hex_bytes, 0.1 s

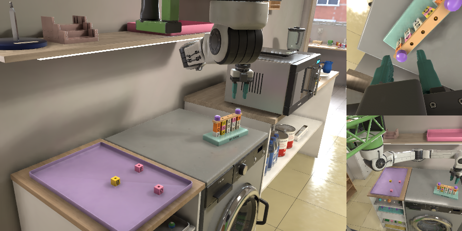R 323 413 1382, 0 100 1, -100 0 -3, 40. Base. Camera 624, 1 35 94, 100 -3 0

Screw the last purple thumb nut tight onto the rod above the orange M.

84B8197CC800800800945800800800
